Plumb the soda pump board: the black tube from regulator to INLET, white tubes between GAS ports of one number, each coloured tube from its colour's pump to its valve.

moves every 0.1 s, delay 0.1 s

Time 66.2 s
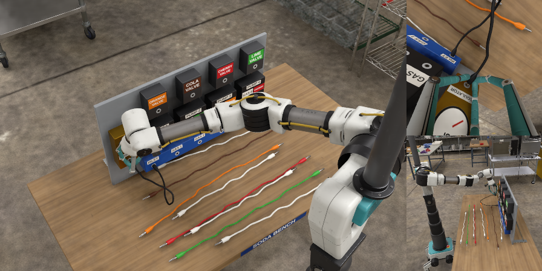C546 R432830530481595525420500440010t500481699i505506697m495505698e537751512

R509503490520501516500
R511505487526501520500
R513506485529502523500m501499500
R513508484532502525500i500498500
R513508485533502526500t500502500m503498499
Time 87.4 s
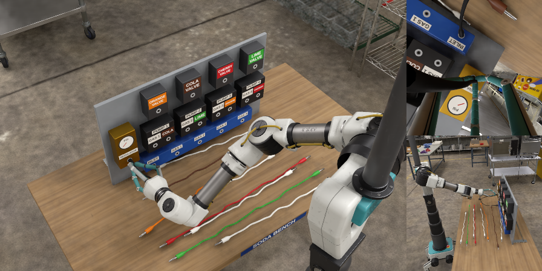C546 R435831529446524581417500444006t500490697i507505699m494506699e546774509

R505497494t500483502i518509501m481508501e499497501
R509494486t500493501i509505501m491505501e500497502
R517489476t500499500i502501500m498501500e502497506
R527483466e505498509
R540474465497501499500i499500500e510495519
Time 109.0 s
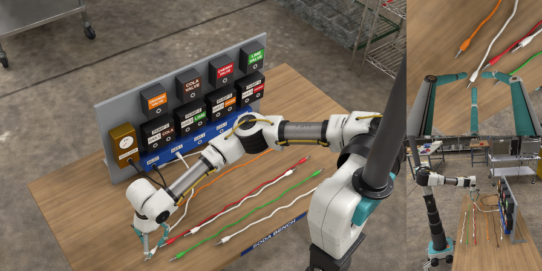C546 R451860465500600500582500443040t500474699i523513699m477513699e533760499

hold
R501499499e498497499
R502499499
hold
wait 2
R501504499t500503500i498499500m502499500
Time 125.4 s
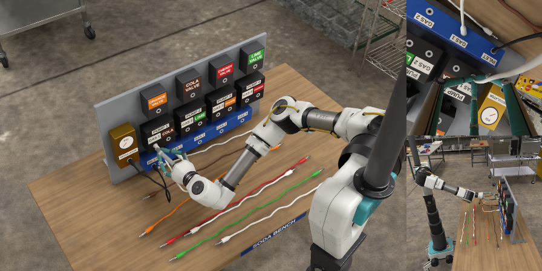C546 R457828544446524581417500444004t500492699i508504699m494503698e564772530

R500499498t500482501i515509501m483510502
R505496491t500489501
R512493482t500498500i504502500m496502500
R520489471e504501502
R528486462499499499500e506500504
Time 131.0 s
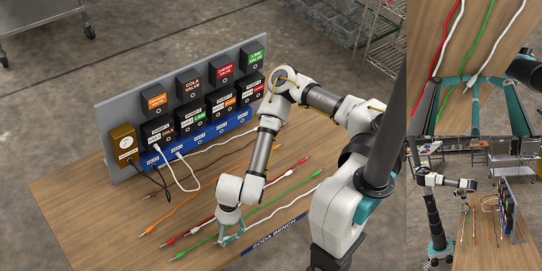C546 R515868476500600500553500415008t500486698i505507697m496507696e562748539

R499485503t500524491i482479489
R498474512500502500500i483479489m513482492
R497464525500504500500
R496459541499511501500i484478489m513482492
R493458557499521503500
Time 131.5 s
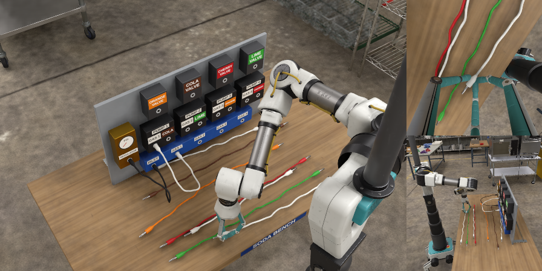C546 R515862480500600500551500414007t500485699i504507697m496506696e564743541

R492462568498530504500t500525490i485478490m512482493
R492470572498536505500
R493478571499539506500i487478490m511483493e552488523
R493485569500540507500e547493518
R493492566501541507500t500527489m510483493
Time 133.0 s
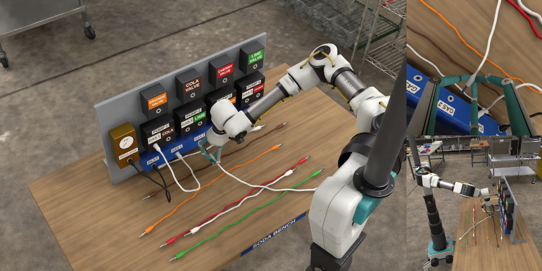C546 R503855558485598516426500433007t500483699i505503697m495503697e594741554

Rt500529488m505482494
hold
hold
R500499499
hold
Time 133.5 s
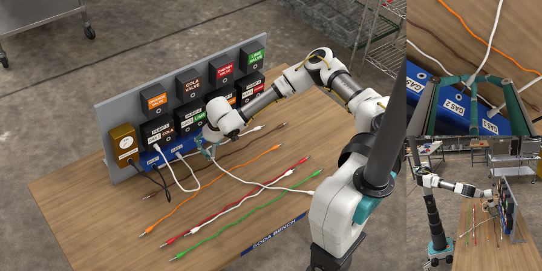C546 R499858565485597517423500436008t500482699i505503696m494503697e591743553

hold
hold
R499496500498498497500
R497493502496496496500t500530488i492480493
R495492503496496496500
R495494504
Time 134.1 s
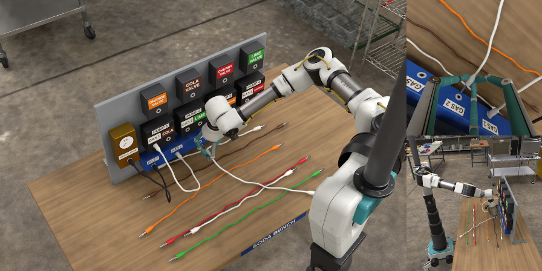C546 R499857565487598516424500435008t500482699i504503696m493503697e590742553

R495496505
R496498505
R496498504
R497498503
R498495502502500501500
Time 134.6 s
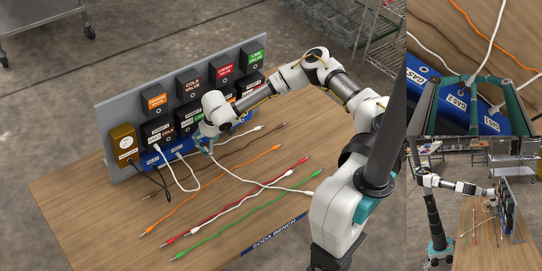C546 R498856567489599513426500433008t500482699i505503697m493503697e588742552

R499493501503501503500
R500491500504501504500e507495503
R500490499504500504500
hold
R500494499502500502500t500531487m507483494
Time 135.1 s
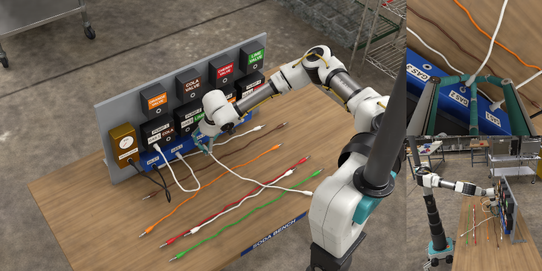C546 R497854568486598516425500434008t500482699i504503697m493503697e589740553

hold
hold
hold
hold
R499499499t500542479i487477490m514480490
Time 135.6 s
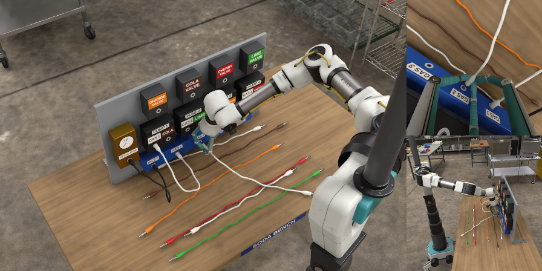C546 R497853568484597518425500434008t500482699i504503696m493503697e590740553

R499500500t500552470i474470480m527473481
R498500502t500551472i473468479m529471480
R497499503t500545476i474466478m529470479
R495499505i475465479m528470480
R494498507
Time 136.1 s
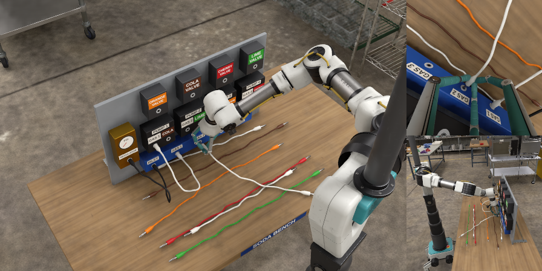C546 R496854569484597518425500434007t500484698i503505696m494504697e590740553

R494498508
R495498507i476465479m527470480
R496497505
R496497505m525470481
hold
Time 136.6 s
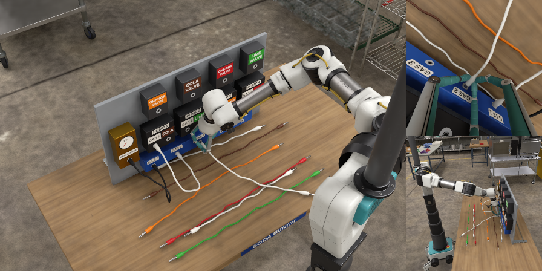C546 R495854571484597518425500433006t500483698i504504696m495503697e588741553

hold
Ri476467480m523469481
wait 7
R499498502t500543479i473474482m525476483
R501499500t500520493i488488494m510488494
R503499499502501502500t500499500i501499500m500499500
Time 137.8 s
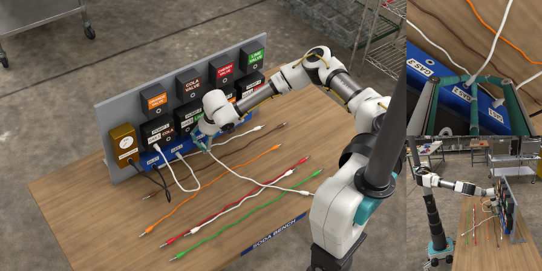C546 R495854571483597519426500433006t500484698i503504696m496503697e589741553

R504500498505501504500t500498500i502499500m499499500
R505500496509502508500m499499500
R506501494512502511500
R507502492516503514500
R508503490518503516500m500498499
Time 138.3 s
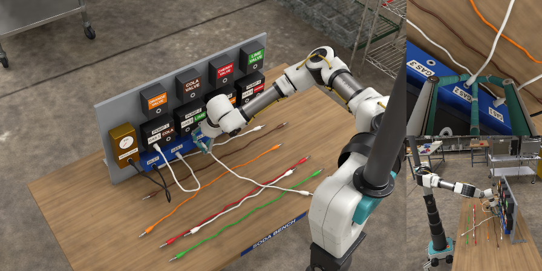C546 R495854571478594527425500434011t500481698i506506697m494506698e593743554

R509503489521504519500m501497499e527533498
R510503488523504520500i499497499e523539494
R511504488526505522500t500501500m502495498e520544490
R511505488528505523500t500502500i499497499m503495498e514549485
R511506488528505523500t500503500m504494498e507550482
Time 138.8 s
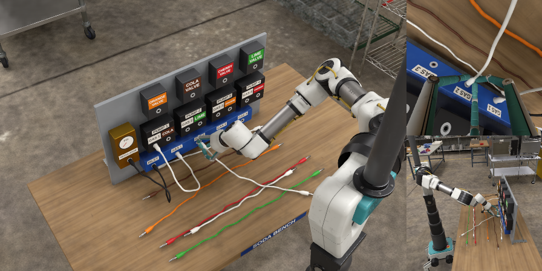C546 R497854570460575553421501439012t500482698i506505697m492507698e602755553

R510506488527504522500t500504500m504493497e501548479
R509505489523504519500i499497499m505493497e496541480
R507504491519503515500m505492497
R505503493513502510500
Rm505496498
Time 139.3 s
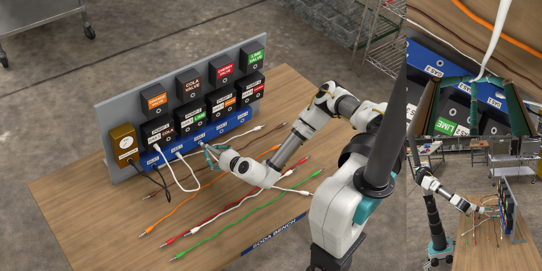C546 R499854568449541575417500444007t500486698i506505697m493502697e602772545

Rm505497499
Ri498497499m504498499
Rm504499499
hold
Rt500498502i502499502m498503502
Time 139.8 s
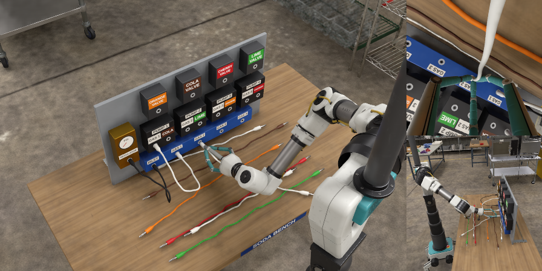C546 R499854567448534578417500444006t500486698i506505697m494501697e601775543

R502500498t500500502i500499502m496504502
R501500499t500502501m496504502
R500499501t500505500i497498500
R499499501t500505500i496497500
R499498501t500505500
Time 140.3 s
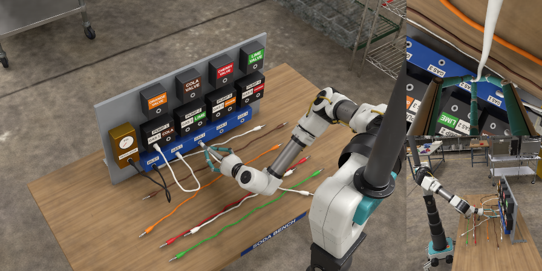C546 R500854567448534578417500444008t500488699i507504699m490505699e601775543

R499498501t500505500i496497500
Rt500502500i498498499m501500500
Rt500508497i489493495m510495497
Rt500514494i482488491m517490493
Rt500517493i477486489m521488491
hold
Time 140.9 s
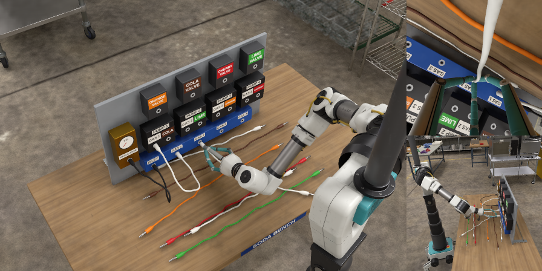C546 R499854568448534578417500444004t500492699i505504700m491505699e601775543

hold
R498498501t500520492i474484487m523487489
R497497503t500524489i469481483m528484485
R495497506t500525489i468481482m529483485
R492497509
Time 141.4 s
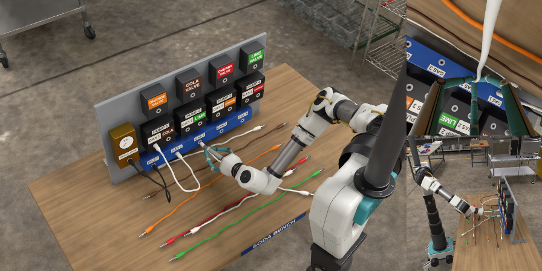C546 R499854568448534578417500444003t500492699i505504700m492505699e601775543

R490498513
R488498517
R487498520
R488498518
R490497515t500522491i471483485m524485489
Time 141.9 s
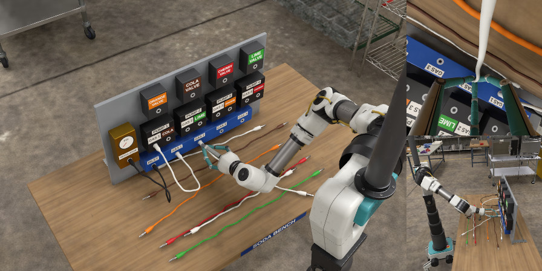C546 R497854570448534578417500444002t500492699i505504699m493505698e600775543

Rt500518493i476485489m519488492
R493498511t500513495i483489492m513492495
R496498508t500508498i489494496m506496499
R498498505
R499497502t500510497i487492495m509494498
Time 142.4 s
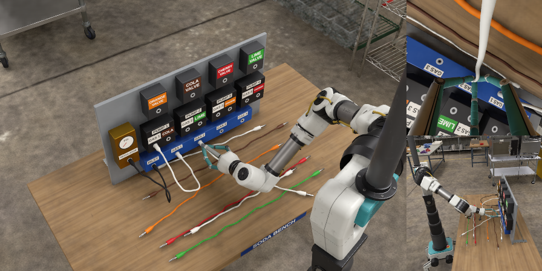C546 R497854570447534578417500444003t500491699i505503699m493505697e600775543

R499497502t500511497i486491494m510493497
Rt500512496i484490493m512492496
Rt500513496i483489493m513491495
Rt500514495i482489492m514490494
Rt500515495i480488491m516490494
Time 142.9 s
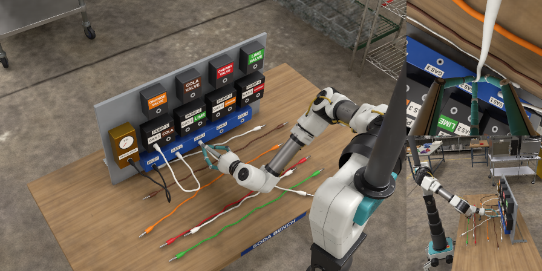C546 R498854570448534578417500444003t500492699i505504700m493505698e601775543

Rt500516494i479487490m517489493
Ri478487489m518488492
Rt500511495i485490492m512492494
R497498504t500496499i501500497m498500499e497495502
R498497503t500484500i515508499m487506501e498496502
R499497502t500482501i518510500m484508502
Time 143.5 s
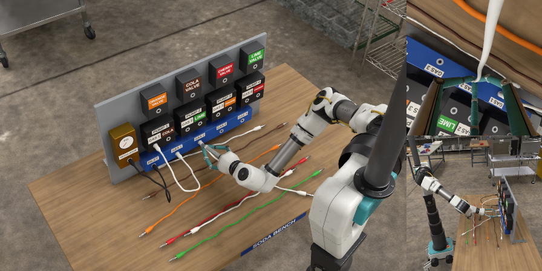C546 R497854570448534578417500444006t500490698i507504698m493506697e601775543

R504497493i515509501m486507502
R510494484i505503501m495503501
R519489472
R527484463499501499500e516499503
R535478458493508497500e516498503
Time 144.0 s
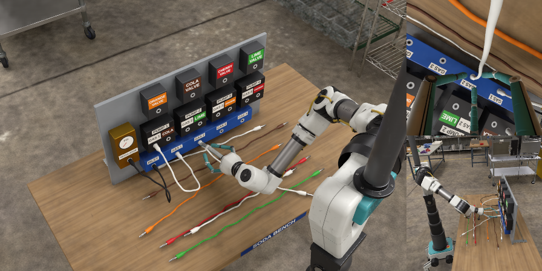C546 R500852566448534578417500444041t500473699i523513699m477513700e602775544

R540474458486517495500e513497503
R542473466479524494500e512498503
R543477475476527494500e513498503
R542481485474529496500e515497504
R541485491474530499500e518496504
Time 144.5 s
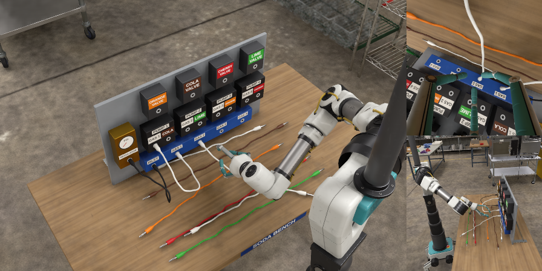C546 R517845553470554578406495467040t500473699i523513699m477513700e607774545

R539488494475531502500
R537491495476532504500
R536494495478533506500
R535495495479534507500
R535497494481534509500
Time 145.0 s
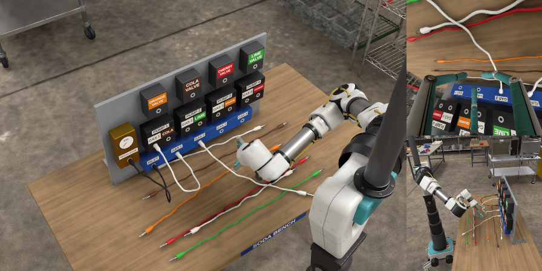C546 R534843549496578563402486512040t500473699i523513699m477513700e615773546

R534497494482535510500e530496501
R534498493484535510500
R533499492485536510500
R533500491487537510500
R534501489488537510500
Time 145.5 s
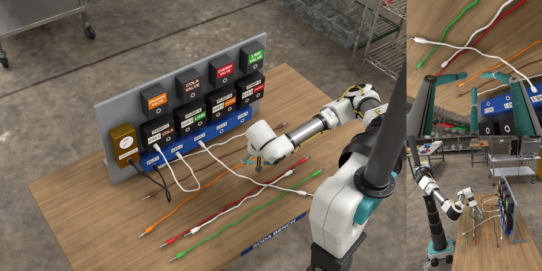C546 R548843545509591541422481559040t500473699i523513699m477513700e626773545

R535501488489537510500
R536502488489537510500
R537503488489538509500e544484497
R538504487490538509500e547479496
R539506485490538509500
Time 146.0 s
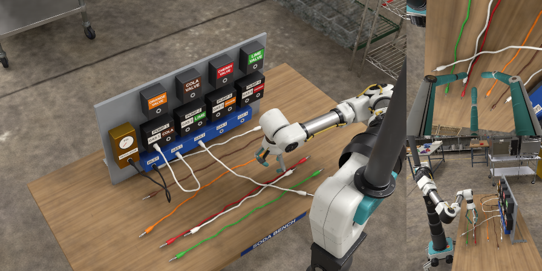C546 R562845540512597521464485592040t500473699i523513699m477513700e641771543

R541507484491538509500
R543511482491538509500
R545515481492537509500
R542521481493532509500
R538525483495526507500
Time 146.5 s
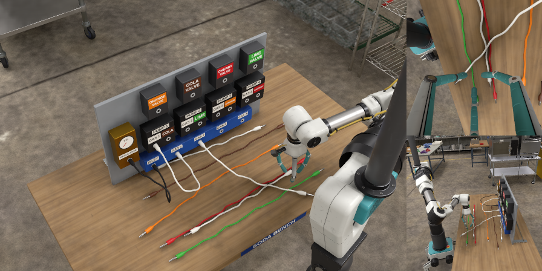C546 R578850532506600505515495599040t500473699i523513699m477513700e661760539

R528526487497518505500
R518525491498510503500
R509518494
hold
R501504497
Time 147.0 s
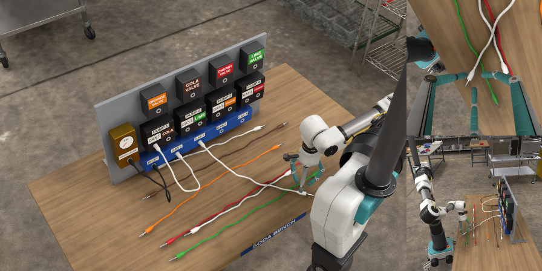C546 R587859527500600500535500594040t500473699i523513699m477513700e671752536

hold
R500500499
hold
Rt500501500i499499500m502499500
R500504499500497500500t500504500i496498500m505497500
R500509498500493500500i496498500
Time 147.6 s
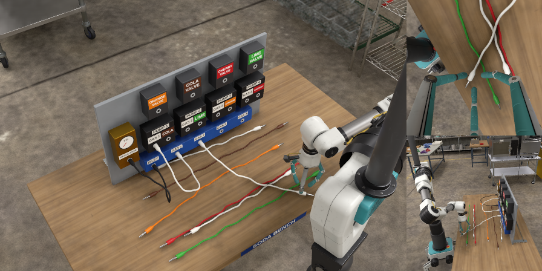C546 R587860527500600500535500594038t500474699i522513699m478513700e671753536

R500515498500492500500t500504500i496498500
R500517498t500501500m503498499
R500516498t500508498i489493497m512493496
R500514498t500502500i499499500m501500500
R500509498t500507498i491495497m507496497
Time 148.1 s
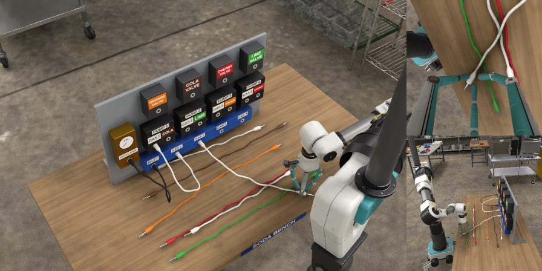C546 R587866527500600500528500596017t500482698i513507698m489506697e670756535

Rt500497502i505503502m494504502
R500502499m494503502
Rm492503503
Rm498501500
Rt500499500i502501500m499500500
Rt500502500i499499500m501499500
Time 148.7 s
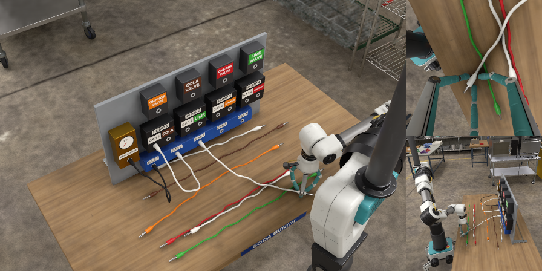C546 R587868527500600500527500596026t500480700i516509699m483510699e669758535

Rt500505500i496498500m504498500
hold
Rt500505500i496498500m504498500
Rt500501500i496498500m500499500
Ri496497500
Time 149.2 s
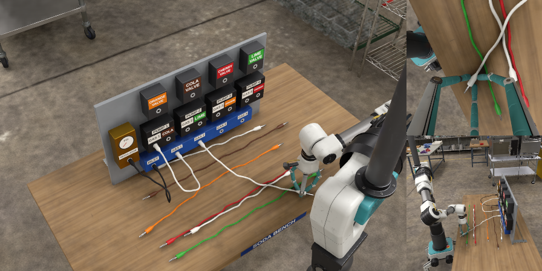C546 R587868527500600500527500596019t500484700i512508700m486509700e669758535

Rt500508497i493495497m508494497
Rt500518494i482489492m520488492
Rt500526489i473484485m529483486
R498492499t500527489i475482486m522484488
R494484500i480481488m516484491
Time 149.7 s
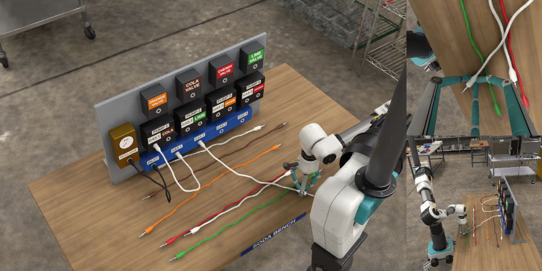C546 R587868527500600500528500596008t500486699i505507697m496507696e669758535

R482472502501497500500t500524490i481480488m516483491
R470466504500494499500i481479488m515483491
R455463506500484498500e472515512
R446465508500474497500i482479488m515482491e459523514
R442469508500466497500e451524515
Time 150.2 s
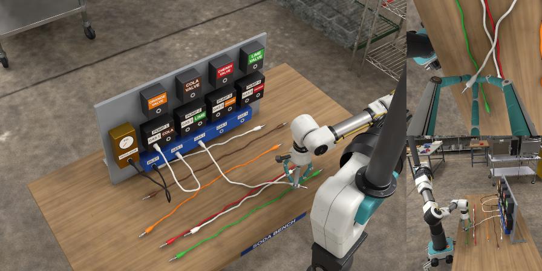C546 R577858529501600500518500598007t500485698i505506697m495506696e665759537

R444473508500462497500i483478489m514482492
R447476507501461496500
R451479507501460496500t500526490i483478489m512483492
R453481506502460496500
R455483505502460497500
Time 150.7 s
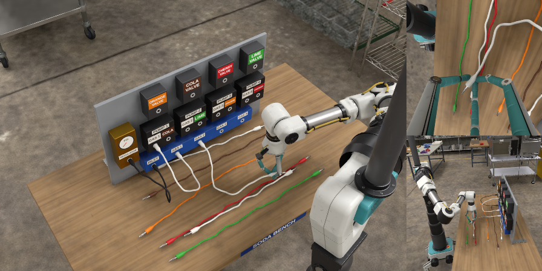C546 R557848533505600502468500595007t500484699i505505697m496505696e645769543

R457484505502460497500t500527490i484478489m511483493
R458485505502460498500
R459485505503460498500i485477489m510483493
R460485504503460498500
R460485504504460498500i486477489m509483493
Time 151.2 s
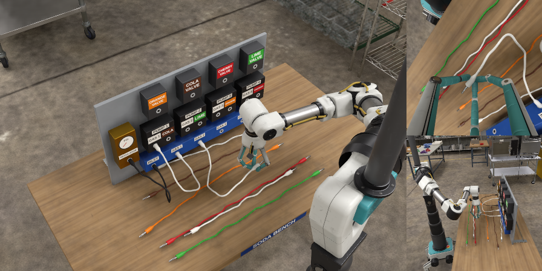C546 R540843537506599508423500564007t500484699i505504697m495504696e627771546

R460485505504460498500e466490506
R460485505504460499500t500528489m508483494e469488506
R460486506504460500500
R459486507504460500500i487477490m507483495
R458486508504460500500
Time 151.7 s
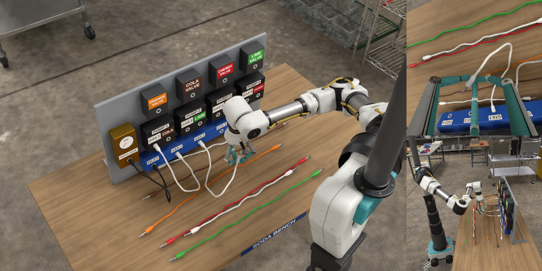C546 R524837540502599515401500515007t500484699i505504697m495504696e613768548

R455486509504460500500
R454486511504460501500m506482494
R451487515503461501500t500527489i489479491m504483495
R450489519503462502500t500521493i494484495m500488498
R451492523503467502500m500488498
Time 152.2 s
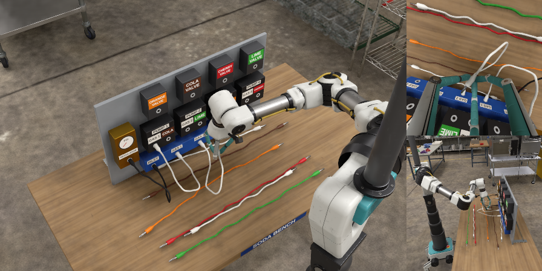C546 R505832546493598518407500462007t500483699i505504697m495504697e602763549

R455496525503473502500
R464499524502481501500t500524491
R473501521e483493498
R483502514
hold
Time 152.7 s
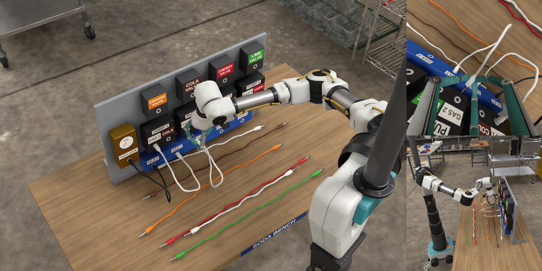C546 R490832556486598517423500436008t500483699i505504697m494504697e592760549

hold
hold
hold
R500494501498500498500
R499490502496500497500
R497489504496500497500
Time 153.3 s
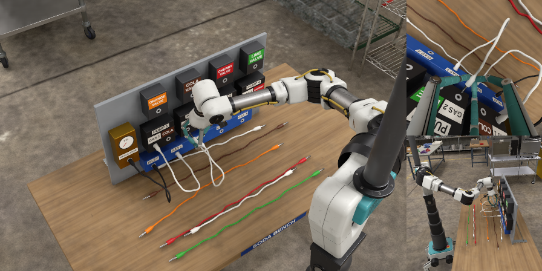C546 R488832557486598517423500436008t500483699i505504697m494504697e590759549

R496492504
R495495505
R495497505
R496498504
R497498503
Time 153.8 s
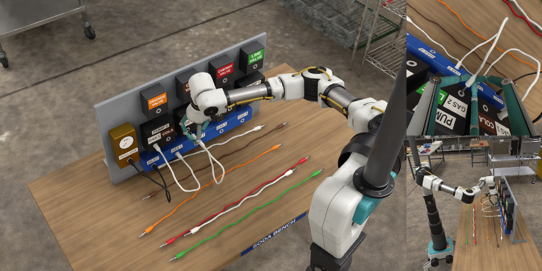C546 R487830559489598513423500436008t500483699i505504697m494504697e587757549

R498497502502500501500
R499496501503500502500
R499495500504500504500
R500495500504500504500
R500495499504500503500
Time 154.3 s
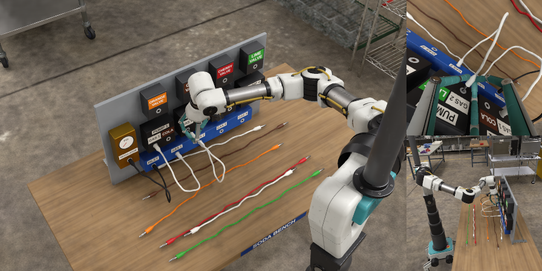C546 R486829561487598516423500436008t500483699i505504697m494504697e588757549

hold
hold
R500498499
hold
Rt501525490i493484494m502486496
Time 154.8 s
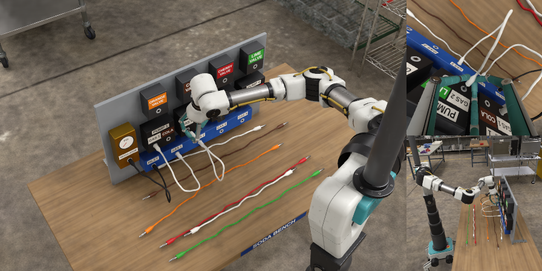C546 R486828561485597519423500436008t500483699i505504697m494504698e589757549

Rt501531487i490482493m505484495
R499498500t501540481i479475485m517477488
R499499501t501545477i472472480m523474483
R498498502t501549473i468469476m528471479
R497498503t501545477i467467475m529470478
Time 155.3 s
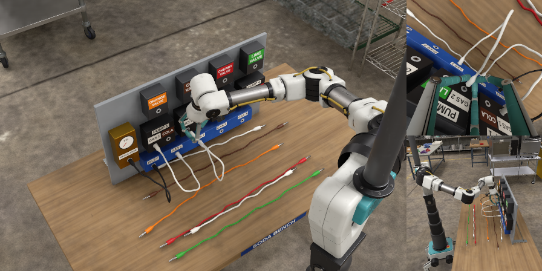C546 R486828562485597519423500436006t500485698i504505697m495505697e589757549

R495497505i468466475
R494497507m528469479
R493497509
R493497508i469466475m526469479
R495497506
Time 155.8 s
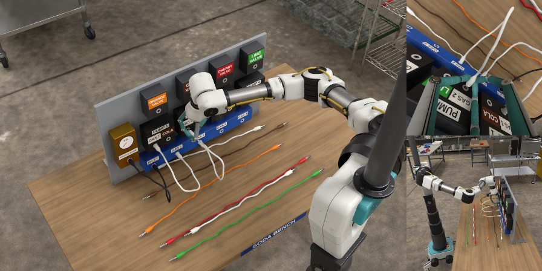C546 R485829563485597519423500436006t500485698i504505696m496505697e588757549

Ri469465475m525469480
hold
Rt501545477i470465476m524469481
R497496504
Ri470465476m523470482
Rt501535484i473478483m521483487
R499498502t500513496i492490496m506492497
